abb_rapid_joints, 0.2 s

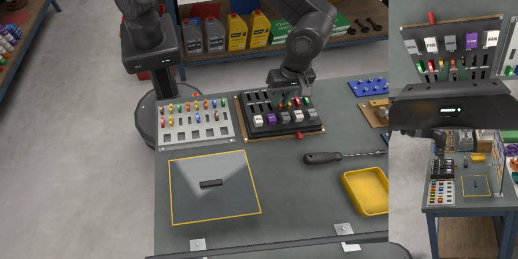R joints -42 56 58 0 66 50, 578 384 60, 0 0 -100, -13 -99 0, 19. Torso joints 471. Base. Camera 926 81 588, -52 3 -86, 21 97 -9
MoveAbsJ [-42.3,56.4,57.6,-0.2,65.8,49.7], vmax, fine, tool0;
g_MoveTo 18.7;
Set_torso [471.3];
Set_base [0.0,0.0,0.0];

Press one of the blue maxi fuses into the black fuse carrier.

MoveAbsJ [-41.1,53.5,60.3,-0.1,66.0,48.5], vmax, fine, tool0;
